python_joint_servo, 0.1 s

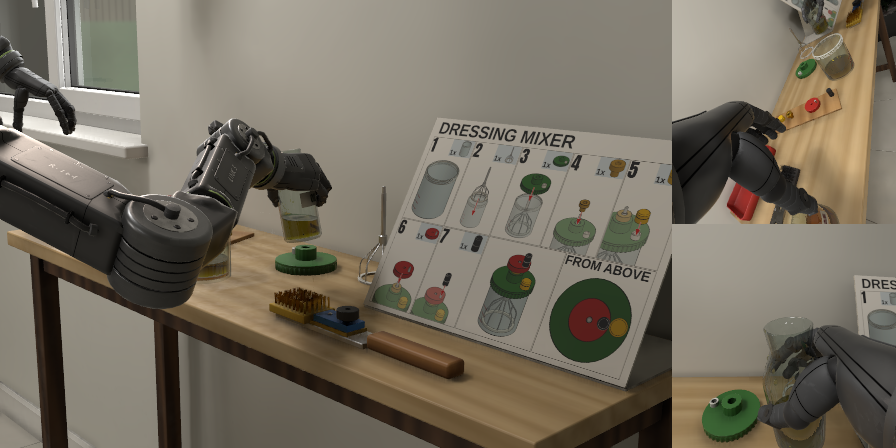R joints 44 54 -43 113 28 -49 88, 612 -199 148, 47 54 -70, 88 -37 30, 35, tips 12 7 104, 26 50 104, 4 59 106, -10 63 102, -23 61 92. L joints -3 101 12 114 119 -54 -23, 447 319 212, 6 -7 -100, -71 70 -9, 77, tips 13 5 104, 18 -84 106, 3 -84 105, -11 -84 102, -23 -81 89. Torso joints 683. Base. Camera -256 -1255 394, 65 73 -21, 74 -67 1
right.servo_j([0.768, 0.950, -0.749, 1.969, 0.493, -0.847, 1.528])
right.gripper.move(0.035)
right.move_thumb(0.012, 0.007, 0.104)
right.move_index(0.026, 0.050, 0.104)
right.move_middle(0.004, 0.059, 0.106)
right.move_ring(-0.010, 0.063, 0.102)
right.move_little(-0.023, 0.061, 0.092)
left.servo_j([-0.054, 1.754, 0.216, 1.995, 2.080, -0.948, -0.406])
left.gripper.move(0.077)
left.move_thumb(0.013, 0.005, 0.104)
left.move_index(0.018, -0.084, 0.106)
left.move_middle(0.003, -0.084, 0.105)
left.move_ring(-0.011, -0.084, 0.102)
left.move_little(-0.023, -0.081, 0.089)
torso.move(0.683)
base.move(0.000, 0.000, 0.000)

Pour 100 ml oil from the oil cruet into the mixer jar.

right.servo_j([0.692, 0.983, -0.680, 1.924, 0.443, -0.848, 1.690])
right.gripper.move(0.020)
right.move_thumb(0.017, 0.053, 0.089)
right.move_index(0.017, 0.033, 0.098)
right.move_middle(0.004, 0.043, 0.101)
right.move_ring(-0.010, 0.056, 0.101)
right.move_little(-0.023, 0.058, 0.091)
left.servo_j([-0.053, 1.753, 0.214, 1.996, 2.078, -0.948, -0.405])
left.move_middle(0.003, -0.084, 0.106)
left.move_ring(-0.011, -0.085, 0.102)
left.move_little(-0.023, -0.084, 0.088)
base.move(0.000, 0.000, -0.001)
